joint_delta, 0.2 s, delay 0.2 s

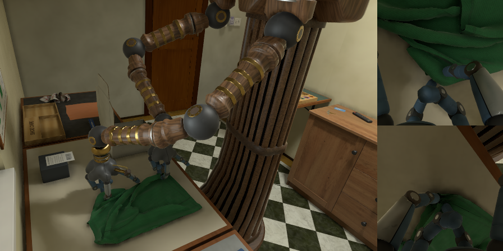R joints 11 70 -130 99 59 -58 7, 440 51 779, 0 0 -100, -14 99 0, 14, tips 0 -15 178, 146 0 157, 0 18 178, 26 0 113. L joints 27 57 -101 68 62 -69 -33, 708 110 782, 0 0 -100, -14 99 0, 27, tips 0 21 176, 146 0 157, 0 -25 179, 26 0 113. Torso joints 503. Base. Camera 759 968 1568, -38 -80 -47, -92 38 9

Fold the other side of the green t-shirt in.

R498498499497500500500486t500513495i499500501m500486497r500500499 L500500500500500500500501t500500500i500500500m500501500r500500499 B500500500
